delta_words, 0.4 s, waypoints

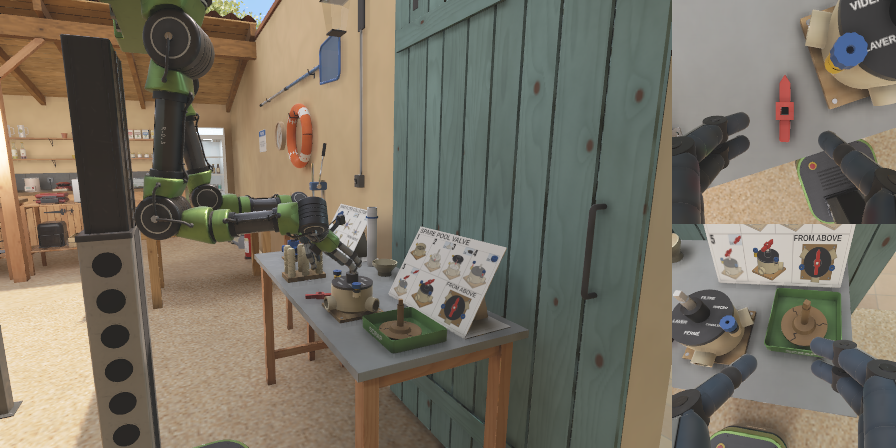R 31 288 1028, 57 71 40, 57 0 -82, 48, tips 0 -33 145, 12 32 146, -12 32 147. L -87 381 1394, 29 96 5, -2 6 -100, 62, tips 0 40 145, 12 -39 147, -12 -39 146. Base. Camera 1329, 0 17 99, 100 1 0

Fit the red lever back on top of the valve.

R down 1 tipaway 0 open 1i500501500m500500500 L left 6 down 73 away 5 tipnear 3 ccw 4 tipright 6 open 1t500500500i500500500m500499500 B500500500
